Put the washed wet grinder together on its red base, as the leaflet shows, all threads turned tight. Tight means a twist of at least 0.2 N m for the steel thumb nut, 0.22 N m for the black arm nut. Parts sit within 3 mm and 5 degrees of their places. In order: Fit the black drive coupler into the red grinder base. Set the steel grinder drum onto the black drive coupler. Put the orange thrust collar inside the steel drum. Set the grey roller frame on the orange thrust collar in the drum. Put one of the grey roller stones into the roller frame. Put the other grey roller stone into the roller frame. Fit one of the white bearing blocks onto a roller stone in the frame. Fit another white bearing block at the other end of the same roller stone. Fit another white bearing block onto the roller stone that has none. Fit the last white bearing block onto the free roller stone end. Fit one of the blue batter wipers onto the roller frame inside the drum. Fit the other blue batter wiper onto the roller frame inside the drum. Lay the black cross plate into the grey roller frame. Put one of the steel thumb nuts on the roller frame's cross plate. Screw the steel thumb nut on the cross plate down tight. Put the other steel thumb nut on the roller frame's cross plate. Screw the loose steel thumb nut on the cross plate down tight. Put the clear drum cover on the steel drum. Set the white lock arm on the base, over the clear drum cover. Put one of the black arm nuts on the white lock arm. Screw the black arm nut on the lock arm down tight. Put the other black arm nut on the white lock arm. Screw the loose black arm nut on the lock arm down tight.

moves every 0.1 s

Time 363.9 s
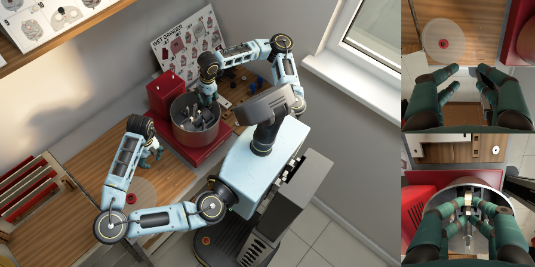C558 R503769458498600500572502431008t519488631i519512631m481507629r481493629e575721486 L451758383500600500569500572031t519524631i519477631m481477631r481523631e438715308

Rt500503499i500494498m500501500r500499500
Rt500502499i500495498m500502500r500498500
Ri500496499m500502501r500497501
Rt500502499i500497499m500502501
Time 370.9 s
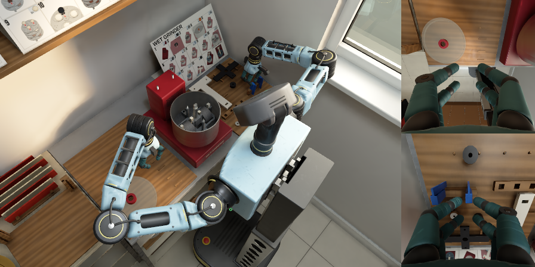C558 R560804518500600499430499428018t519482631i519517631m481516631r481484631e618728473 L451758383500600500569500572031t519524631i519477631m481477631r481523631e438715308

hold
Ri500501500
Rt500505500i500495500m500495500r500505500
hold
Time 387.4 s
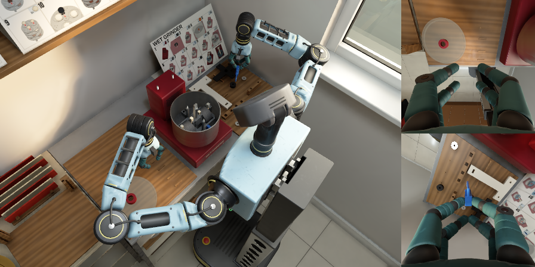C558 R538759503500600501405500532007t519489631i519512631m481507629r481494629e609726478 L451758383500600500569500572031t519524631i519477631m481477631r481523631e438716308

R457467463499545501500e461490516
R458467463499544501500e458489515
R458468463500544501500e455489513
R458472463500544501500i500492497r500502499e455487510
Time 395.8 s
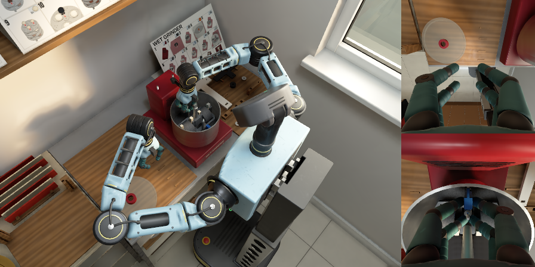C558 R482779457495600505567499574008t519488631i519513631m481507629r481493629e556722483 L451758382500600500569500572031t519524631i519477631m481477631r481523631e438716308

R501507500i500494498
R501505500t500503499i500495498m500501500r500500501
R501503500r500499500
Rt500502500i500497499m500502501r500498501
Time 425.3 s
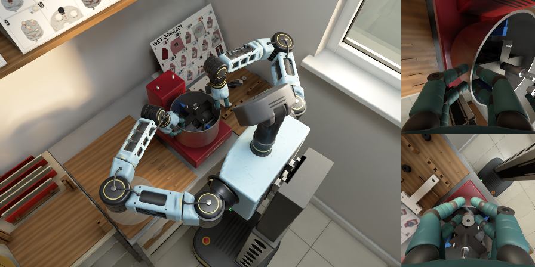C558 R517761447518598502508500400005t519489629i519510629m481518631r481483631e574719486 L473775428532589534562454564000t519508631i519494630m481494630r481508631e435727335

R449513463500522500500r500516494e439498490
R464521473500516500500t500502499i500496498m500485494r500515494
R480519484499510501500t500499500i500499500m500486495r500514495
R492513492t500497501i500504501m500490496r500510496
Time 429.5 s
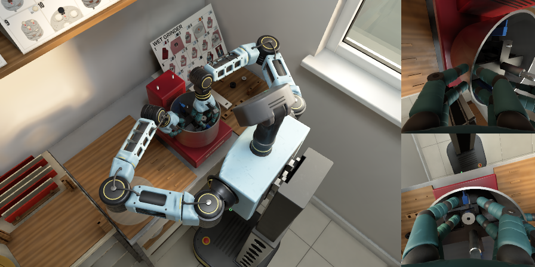C558 R503772435511598485422500438029t519477631i519523631m481523631r481477631e562722484 L473775428532589534562454564000t519508631i519494630m481494630r481508631e435727335

R506499504500433500500e485499496
R505500505500434499500t500505500i500495500m500495500r500504500e485501496
R503500505501444499500
R502499503501458500500t500505500i500495500r500504500
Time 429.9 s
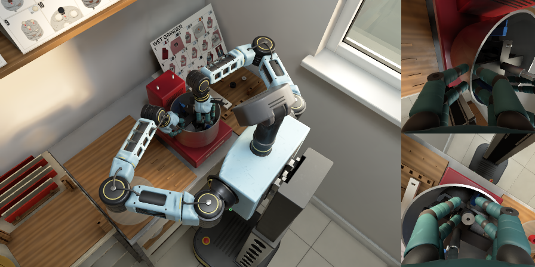C558 R505772438519598496483500401021t519481631i519519631m481520631r481480631e557722483 L473775428532589534562454564000t519508631i519494630m481494630r481508631e435726335

R501499500501482500500t500505500i500495500m500495500r500504500
R500499497500506500500m500501500r500504500
R499499494500532500500t500502500i500496499m500495499r500504499
R498499492500551500500t500506497i500489495m500487495r500513495e508498502
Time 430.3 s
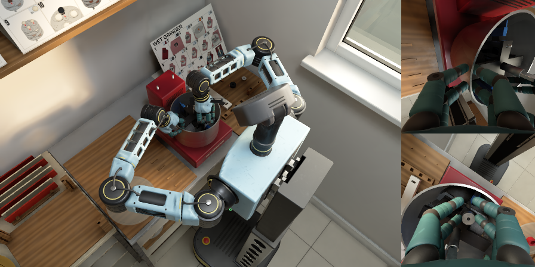C558 R505772437518598495473500404012t519486631i519514630m481519631r481481631e557722483 L473775428532589534562454564000t519508631i519494630m481494630r481508631e435726335

R497500491500562500500t500511495i500482491m500478491r500520491e512497503
R495499491500566500500i500485493 Li499519490
R494499493500567500500t500504498i500492496m500481492r500518492
R493499494500566500500t500500499i500499500m500485494r500514495
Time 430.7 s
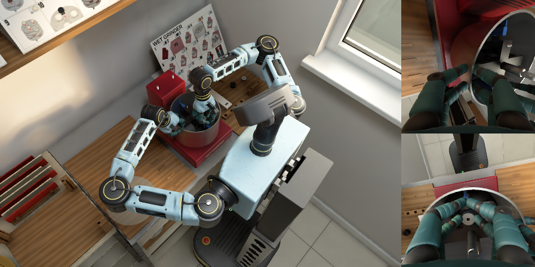C558 R503772435510598484414500449000t519492628i519504626m481518631r481483630e561721484 L473775428532589534562454564000t519508631i519494630m481494630r481508631e435727335

R494499495500557500500t500497501i500503502m500489496r500510497
R495499496500542500500t500491503i500512504m500498499r500501499e509498502
R498499498500518500500t500487503i500517504m500504500r500496500e503497500
R501499499500494500500t500489502i500515503m500505500r500495500 Lm499519490
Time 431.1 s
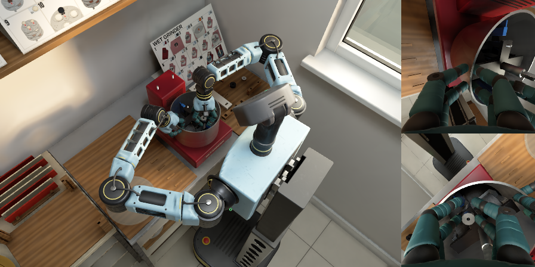C558 R501772434502598481400500490018t519481630i519516630m481520631r481480631e564721485 L473775428532589534562454564000t519508631i519494630m481494630r481508631e435726335

R504499500500468500500 Lm499519490r499474483
R506500501500449500500
R507500502500438500500e486501497
R507500503500434500500
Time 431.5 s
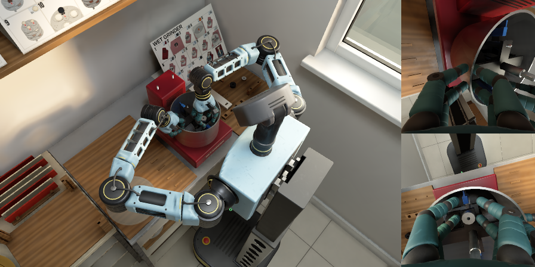C558 R503772435512598485422500438028t519477631i519522631m481523631r481477631e562722484 L473775428532589534562454564000t519508631i519494630m481494630r481508631e435727335

R506499504500433500500
R505499505500434500500t500504500i500496500m500496500r500504500
R503499505501444500500
R501499503501458500500t500504500m500496500r500504500
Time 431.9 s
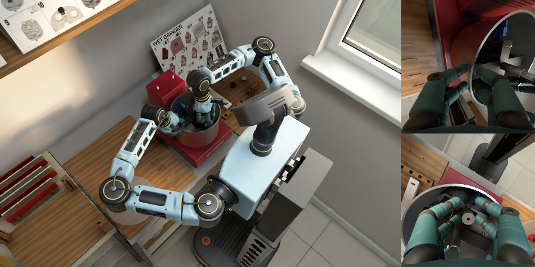C558 R505772438518598496483499401022t519481631i519519631m481520631r481480631e558723483 L473775428532589534562454564000t519508631i519494631m481494630r481508631e435727335

R501500500501482499500t500504500i500496500m500496500r500504500
R500500497500506499500t500504500i500496500m500501500r500499500e500497500
R499500494500532500500t500499500i500501500m500499500r500501500
R498499492500551500500t500504498i500494498m500491497r500509497
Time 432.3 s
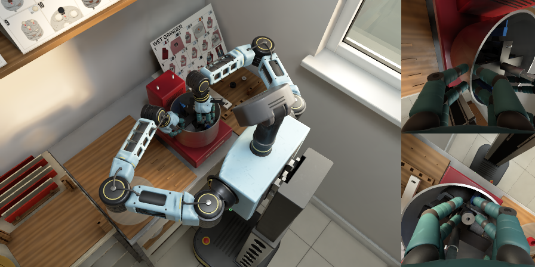C558 R505772437518598495474500404017t519483631i519517631m481520631r481480631e557722483 L473775428532589534562454564000t519508631i519494630m481494630r481508631e435727335

R497499491500562500500t500511495i500483493m500480492r500520492
R495499491500567500500t500518492i500473487m500471486r500529486e513497503
R494499493500567500500t500514493i500477487m500470485r500529485
R493499494500566500500t500509496i500486491m500472486r500528486
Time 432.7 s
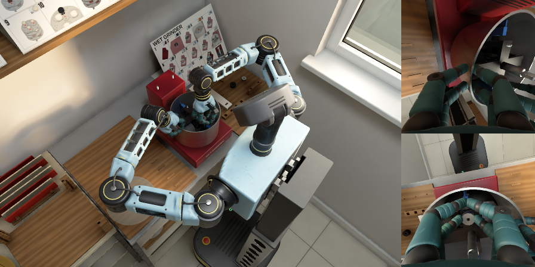C558 R503772435510598484414500450000t519493627i519504626m481517630r481483630e561721484 L473775428532589534562454564000t519508631i519494631m481494630r481508631e435727335

R494499495500556500500t500502499i500494496m500479491r500521491
R495499496500542500500t500491503i500509503m500494498r500506498
R498499498500518500500t500484504i500519505m500504501r500496501
R501499499500495500500t500485504i500519505m500506501r500494501
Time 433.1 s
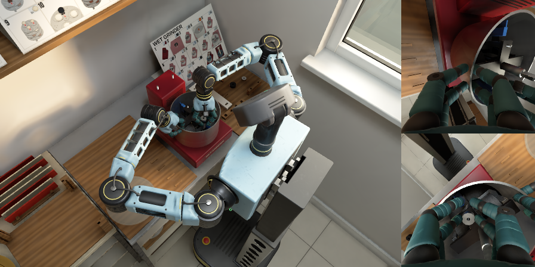C558 R501772434502598481400500491016t519482630i519514629m481520631r481481631e564721485 L473775428532589534562454564000t519508631i519493631m481494630r481508631e435727335

R504499500500468500500t500491502r500494501e494499499
R506499500500449500500
R507500502500438500500m500501500r500499500
R507499503500434500500i500501500
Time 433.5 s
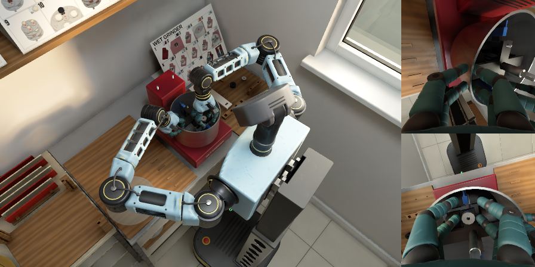C558 R503772435512598485422500438031t519476631i519523631m481523631r481477631e562721484 L473775428532589534562454564000t519508631i519493631m481494630r481508631e435727335

R506500505500433500500t500501500i500499500e485501496
R505499505500434500500t500505500i500496500m500494500r500506500
R503499505501444500500
R502499503501458500500t500506500i500496500m500494500
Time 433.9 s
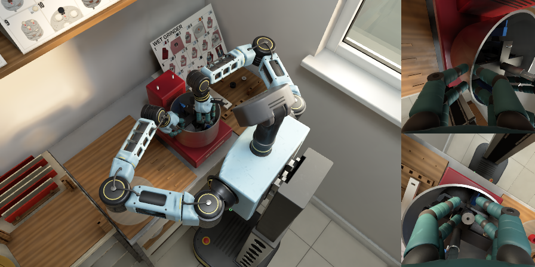C558 R505772438519598496483500401023t519481631i519520631m481520632r481480632e558722483 L473775428532589534562454564000t519508631i519493631m481494630r481508631e435727335

R501499500501482500500t500506500i500496501m500499500r500501500
R500500497500505500500i500496500r500500499
R499500494500532500500t500501500i500499500m500497499r500503499
R498500492500551500500t500503498i500495498m500491497r500508497e508497502
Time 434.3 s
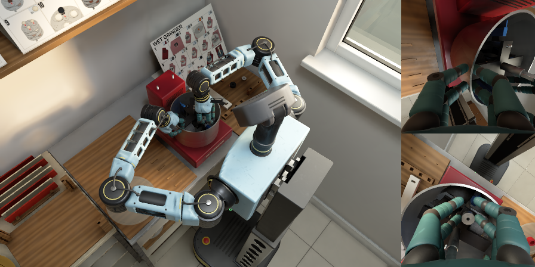C558 R505772437518598495474500404015t519485631i519517631m481519632r481480631e557723483 L473775428532589534562454564000t519508631i519493631m481494630r481508631e435727335

R496499491500563500500t500506497i500490496m500486495r500514496
R495499491500567500500t500509496i500486494m500481493r500518493
R494499493500567500500t500508496i500486494m500479491r500521492
R493499494500566500500t500505498i500491496m500480492r500520492
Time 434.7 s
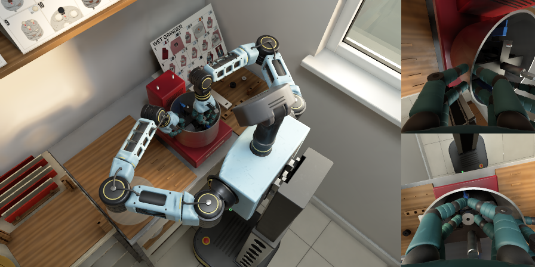C558 R503772435509598484414500450000t519493627i519505626m481518631r481482631e561722484 L473775428532589534562454564000t519508631i519493631m481494630r481508631e435727335

R494499495499556500500t500499501i500499500m500486495r500514495e512497502
R495499497499543500500t500491502i500510503m500496498r500503498e511496502
R497499498499526500500t500486503i500516504m500504500r500496500
Rt500487503i500516504m500505500r500495500
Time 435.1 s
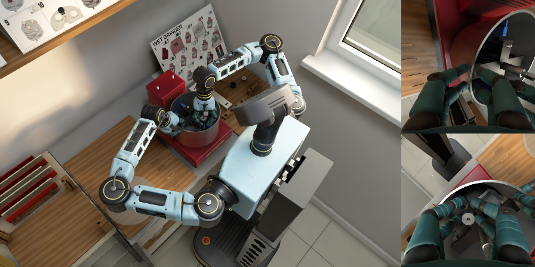C558 R501772434501598481400500495017t519482630i519515629m481520631r481480631e565721485 L473775428532589534562454564000t519508631i519493631m481494630r481508631e435727335

Rm500505500
Ri500505501m500503500
Rt500499500m500501500
Rm500499500
R501499498501495500500m500499500 Lt500480490i499525486m499524486r499469478
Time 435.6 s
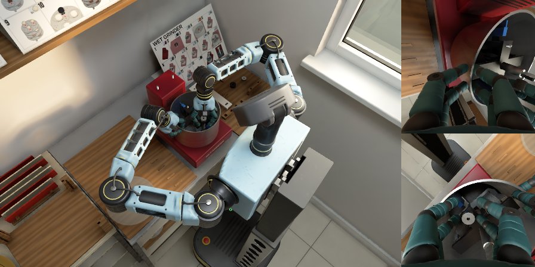C558 R501772434501598480400500497029t519477631i519523631m481523631r481477631e565721485 L473775428532589534562454564000t519508631i519494631m481494630r481508631e435727335

R502499498501486500500 Lt500480488i499526484m499525484r499468476
R504499498501472500500 Li499526484m499525484r499468476
R506499499500456500500 L499498498t500480488i499526484m499525484r499468476
R507499501500444500500
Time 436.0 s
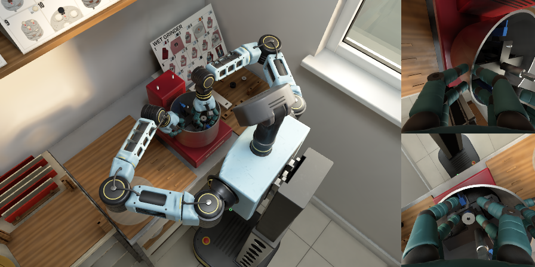C558 R502772435507598482408500462029t519477631i519523631m481523631r481477631e563721485 L473775428532589534562454564000t519508631i519494630m481494630r481508631e435727335

R508499503500438500500e485501496
R507499504500436500500e485500496
R505499505500435500500e486498496
R504499504501441500500t500505500i500495500m500495500r500505500
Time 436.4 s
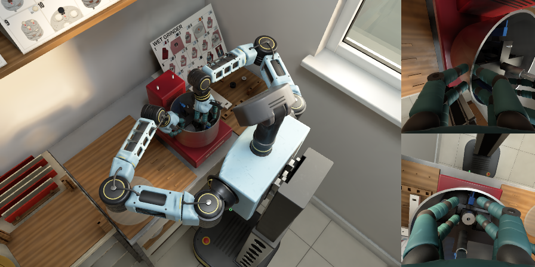C558 R505771436516598490451499413029t519477631i519523631m481523631r481477631e559722484 L473775428532589534562454564000t519508631i519494630m481494630r481508630e435726335

R502500504501452500500 L499498498
R501499502501472500500t500505500i500495500m500495500r500505500
R500500499500494499500t500505500i500495500r500502500
R500499496500519500500t500503499i500496499m500494498r500505499
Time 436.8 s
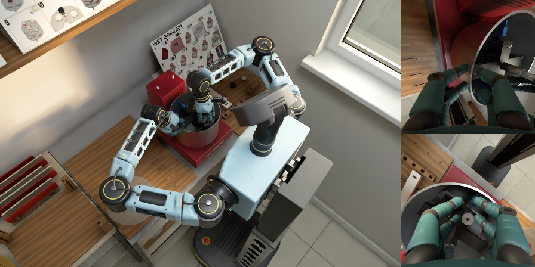C558 R505771438519598497487500401016t519484631i519516631m481519632r481480631e557722483 L473775428532589534562454564000t519508631i519494630m481494630r481508630e435727335

R499500493500540500500t500508496i500488495m500485494r500514495
R497500492500555500500t500512494i500480491m500476490r500523490
R496500492500562500500t500511495i500482492m500477490r500523490e512498503
R494499492500564500500t500506498i500490495e513496503
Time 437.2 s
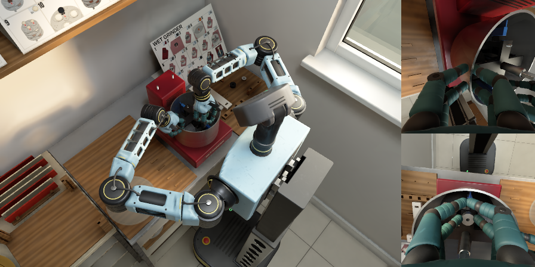C558 R504772435514598487432500427000t519492627i519504626m481517631r481482631e560722484 L473775428532589534562454564000t519508631i519494630m481494630r481508630e435727335

R493499494500565500500t500499501i500501500m500487495r500513495e514496503
R493499495500559500500t500497501i500503501m500488496r500511496e513498503
R495499497499548500500t500492502i500509503m500495498r500505498e512497502
R497499497500529500500t500488503i500514504m500502500r500498500
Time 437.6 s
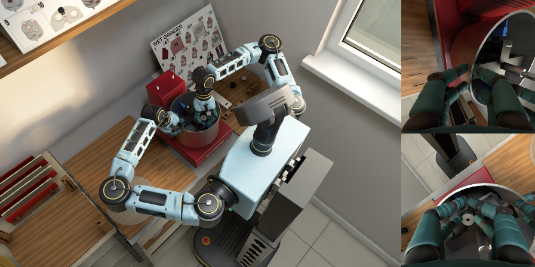C558 R501772434503598481401500484006t519487629i519509628m481518631r481482631e564721485 L473775428532589534562454564000t519508631i519494630m481494630r481508630e435726335

R500499498500506500500t500488503i500515504m500505500r500495501
R503499499500482500500m500505500
R505500500500460500500i500506501
R507500501500445500500t500499500m500501500
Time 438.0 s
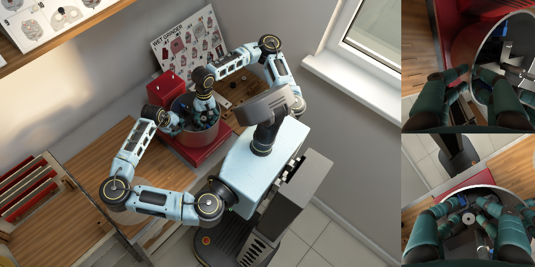C558 R503771435507598482408500462028t519477631i519522631m481523631r481477631e564721485 L473775428532589534562454564000t519508631i519494630m481494630r481508630e435727335

R507500503500438500500e484502496
R506500504500436500500e485500496
R505499505500435500500
R504499505500441500500t500506500i500495500m500495500r500506500
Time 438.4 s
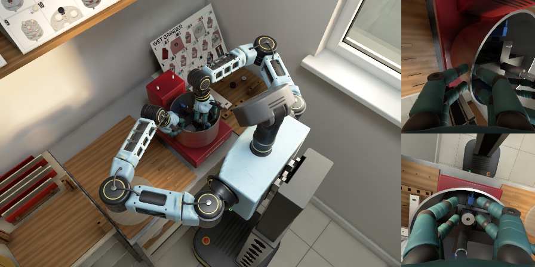C558 R505772437517598492459499409029t519477631i519522631m481523631r481477632e559722484 L473775428532589534562454564000t519508631i519494630m481494630r481508630e435727335

R502499504501452500500
R501500502501471500500t500506500i500495500m500495500r500506500
R500500499501494500500t500504500i500495500m500495500r500501499
R500499496500519500500t500504498i500494498m500493498r500509497
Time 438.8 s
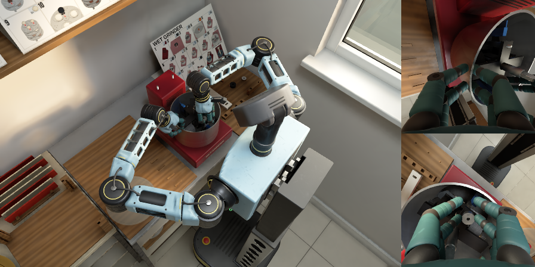C558 R505772438519598497487500401015t519484631i519516631m481519631r481481632e557723483 L473775428532589534562454564000t519508631i519494630m481494630r481508630e435727335

R499499493500541500500t500509496i500486494m500484494r500518493e507498502
R497499492500555500500t500512495i500482492m500479491r500523490e510498503
R496499491500562500500t500508497i500487494m500480492e510497502
R494499492500564500500t500503498i500495497m500482492r500520491e513496503
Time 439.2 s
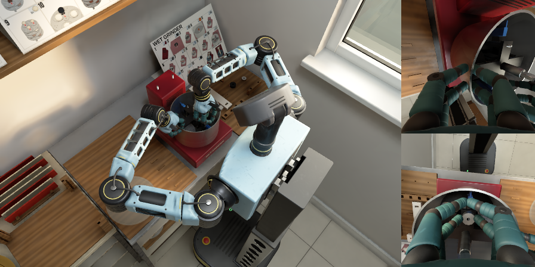C558 R504772435514598487432500427000t519493628i519505626m481518631r481483631e560722484 L473775428532589534562454564000t519508631i519494630m481494630r481507630e435726335

R494499493500565500500t500493503i500510505m500497500r500503500
R494499495499559500500t500485503i500518505m500505500r500494500
R495499497499548500500t500486503m500506500r500493500
R496500498500529500500m500505499r500494499 Lt501480489i499526484m499525485r499468476
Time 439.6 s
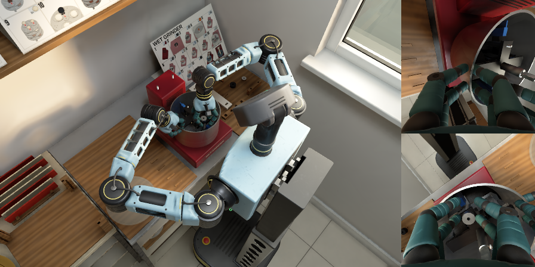C558 R502771434503598481401500484024t519479631i519520631m481522631r481478631e564721485 L473775428532589534562454564000t519508631i519494630m481494630r481507630e435727335

R499500498500506500500r500497500
R502500499500481500500m500500499r500501500
R505499500500459500500m500499500r500501500
R507499501500445500500e487500497
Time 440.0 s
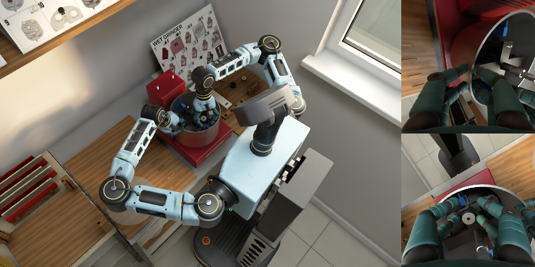C558 R502772434506598482405500469028t519477631i519522631m481524631r481477631e563722485 L473775428532589534562454564000t519508631i519494630m481494630r481507630e435727335

R507499502500438500500
R506500504500436500500
R505500505501436500500
R504500505501442500500t500505500i500495500m500496500r500505500
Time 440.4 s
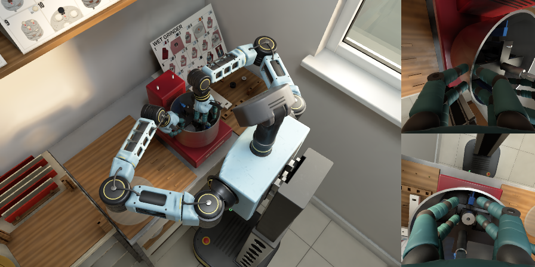C558 R505772437517598492459500409028t519477631i519522631m481523631r481477631e559722484 L473775428532589534562454564000t519508631i519494630m481494630r481507630e435727335

R503499504501452500500e490500497
R502499502500471499500t500505500i500495500m500496500r500505500e494498498
R501499499500494500500t500505500i500495500m500496500r500505500
R499499496500519500500m500499500r500501500
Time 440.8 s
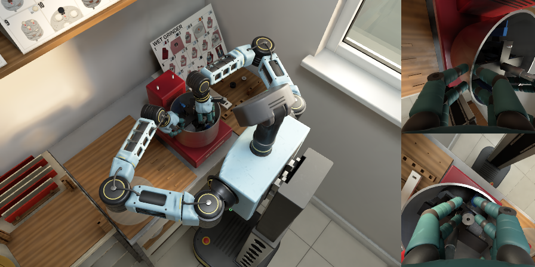C558 R505772438519598497487499401015t519484631i519516631m481519631r481481631e557722483 L473775428532589534562454564000t519508631i519494630m481494630r481508630e435727335

R498499493501540500500t500504498i500493497m500493497r500508497
R497500492500555500500t500508496i500485493m500484494r500517493
R496500492500562500500t500511495i500482491m500479491r500522490e512498503
R495499492500564500500t500508496e513497503
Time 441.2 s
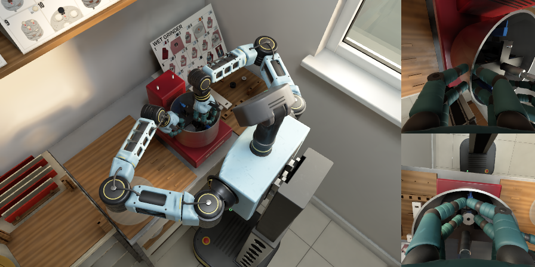C558 R504772435514598487432500427000t519492628i519504626m481518630r481483630e559722484 L473775428532589534562454564000t519508631i519494630m481494630r481507630e435727335

R493499494500565500500t500504498i500493497r500520491e514495503
R493499495500559500500t500502499i500496498m500482493r500518493
R494499496499548500500t500496501i500505502m500491497r500509497
R497500497499529500500t500488503i500516504m500501500r500498500
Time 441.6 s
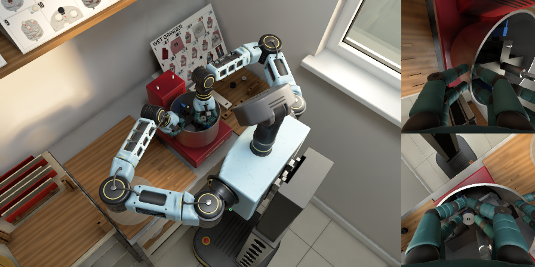C558 R501772434503598481401500484000t519490628i519506627m481518630r481483631e564721485 L473775428532589534562454564000t519508631i519494630m481494630r481507630e435726335

R500500498500506500500t500486504i500519505m500505501r500494501
R503500499500482500500i500514504m500505501r500494501
R505499500500459500500t500495501i500507502m500504501
R507499502500445500500m500502500r500498500e489501498
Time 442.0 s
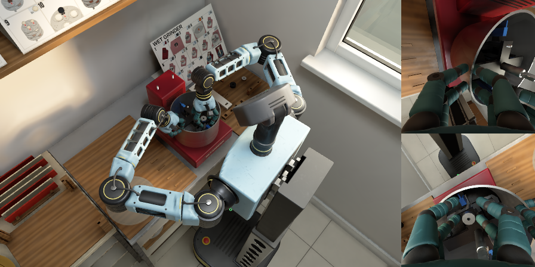C558 R502772434506598482405500470028t519477631i519522631m481523631r481477631e563722485 L473775428532589534562454564000t519508631i519494630m481494630r481507630e435726335

R507499503500438500500e486501497
R506500504500436500500e485499496
R505500505500435500500m500499500
R504500505501441500500t500505500i500494500m500495500r500506500
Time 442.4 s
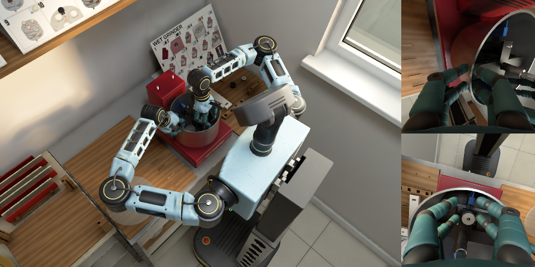C558 R505772436517598490451499413029t519477631i519522631m481523631r481477631e559722484 L473775428532589534562454564000t519508631i519494630m481494630r481508630e435726335

R503499504501452500500
R501499502501472500500t500505500i500494500m500495500
R500499499500494500500t500501500i500498500m500499500r500502500
R499499496500518500500t500505498i500492497m500491497r500510497
